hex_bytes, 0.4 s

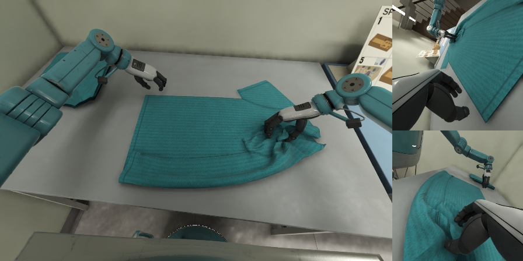R 280 469 291, -14 96 -26, -96 -6 28, 46, tips 15 16 124, 21 77 125, 4 77 125. L -167 441 507, 9 95 30, -99 6 12, 35, tips 15 -22 124, 21 -72 125, 4 -72 125. Base. Head 3 56. Camera 493, 0 83 56, 100 0 0

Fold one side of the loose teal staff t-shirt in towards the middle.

6D684C7B080279A82085E800800800800800800800800800800800800800800800A21800800800800800800800800800800800800800800
